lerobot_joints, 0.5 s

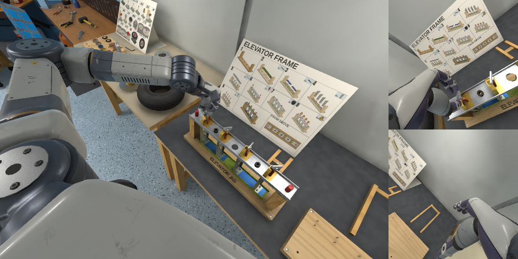R joints 117 89 -67 107 -86 102 -161, 391 -469 557, 0 0 -100, 100 0 0, 96, tips 15 -12 123, 21 106 124, 4 106 125, -13 107 122, -28 104 102. L joints 85 67 -96 121 55 -56 52, 519 250 241, -1 0 -100, -98 21 1, 22, tips 15 -28 125, 24 -65 126, 6 -65 125, -10 -40 66, -22 -39 59. Torso joints 855. Base. Camera 112 42 700, 51 34 -79, 56 -83 0
{"right_j1.pos": 117.1, "right_j2.pos": 89.1, "right_j3.pos": -67.1, "right_j4.pos": 107.2, "right_j5.pos": -86.3, "right_j6.pos": 102.4, "right_j7.pos": -161.5, "right_grip.pos": 100, "right_thumb_x.pos": 15.0, "right_thumb_y.pos": -12.0, "right_thumb_z.pos": 123.1, "right_index_x.pos": 21.1, "right_index_y.pos": 105.7, "right_index_z.pos": 124.2, "right_middle_x.pos": 4.0, "right_middle_y.pos": 106.3, "right_middle_z.pos": 125.3, "right_ring_x.pos": -12.5, "right_ring_y.pos": 106.7, "right_ring_z.pos": 121.6, "right_little_x.pos": -28.1, "right_little_y.pos": 104.4, "right_little_z.pos": 102.2, "left_j1.pos": 85.1, "left_j2.pos": 67.3, "left_j3.pos": -95.6, "left_j4.pos": 120.5, "left_j5.pos": 55.3, "left_j6.pos": -56.4, "left_j7.pos": 51.8, "left_grip.pos": 23, "left_thumb_x.pos": 15.2, "left_thumb_y.pos": -28.0, "left_thumb_z.pos": 124.6, "left_index_x.pos": 23.9, "left_index_y.pos": -65.2, "left_index_z.pos": 125.6, "left_middle_x.pos": 6.3, "left_middle_y.pos": -65.3, "left_middle_z.pos": 124.8, "left_ring_x.pos": -10.3, "left_ring_y.pos": -40.0, "left_ring_z.pos": 65.8, "left_little_x.pos": -21.6, "left_little_y.pos": -39.1, "left_little_z.pos": 59.2, "t1.pos": 855.5, "forward.pos": 0.0, "left.pos": 0.0, "turn_left.pos": 0.0}

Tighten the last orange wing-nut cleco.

{"right_j1.pos": 117.2, "right_j2.pos": 89.1, "right_j3.pos": -67.1, "right_j4.pos": 107.3, "right_j5.pos": -86.2, "right_j6.pos": 102.6, "right_j7.pos": -161.3, "right_grip.pos": 100, "right_thumb_x.pos": 14.9, "right_thumb_y.pos": -12.0, "right_thumb_z.pos": 123.1, "right_index_x.pos": 21.1, "right_index_y.pos": 105.6, "right_index_z.pos": 124.2, "right_middle_x.pos": 3.9, "right_middle_y.pos": 106.3, "right_middle_z.pos": 125.3, "right_ring_x.pos": -12.6, "right_ring_y.pos": 106.7, "right_ring_z.pos": 121.6, "right_little_x.pos": -28.1, "right_little_y.pos": 104.3, "right_little_z.pos": 102.2, "left_j1.pos": 79.6, "left_j2.pos": 52.9, "left_j3.pos": -91.4, "left_j4.pos": 119.5, "left_j5.pos": 44.2, "left_j6.pos": -94.9, "left_j7.pos": 105.8, "left_grip.pos": 13, "left_thumb_x.pos": 15.2, "left_thumb_y.pos": -34.0, "left_thumb_z.pos": 124.6, "left_index_x.pos": 23.9, "left_index_y.pos": -59.2, "left_index_z.pos": 125.6, "left_middle_x.pos": 6.3, "left_middle_y.pos": -61.3, "left_middle_z.pos": 125.8, "left_ring_x.pos": -10.4, "left_ring_y.pos": -40.0, "left_ring_z.pos": 65.8, "left_little_x.pos": -21.3, "left_little_y.pos": -39.2, "left_little_z.pos": 59.3, "t1.pos": 855.6, "forward.pos": 0.0, "left.pos": 0.0, "turn_left.pos": 0.0}
